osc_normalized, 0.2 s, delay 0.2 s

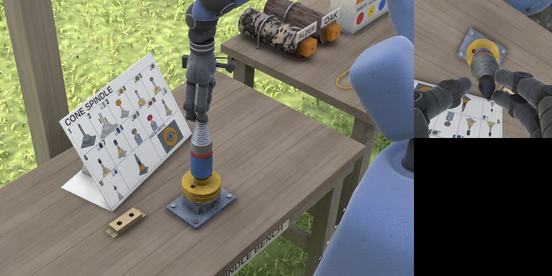R 657 -98 332, -2 2 -100, -44 90 2, 28, tips 0 -26 177, 15 24 178, -15 24 178. Base. Camera -255 856 1297, 53 -57 -62, -73 -69 1

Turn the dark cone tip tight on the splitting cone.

[0.004, 0.007, 0.000, 0.012, 0.014, 0.544, 0.63, 0.000, 0.000, 0.000, 0.000, 0.000, 0.000, 0.000, 0.000, 0.000, 0.000, 0.000, 0.000]
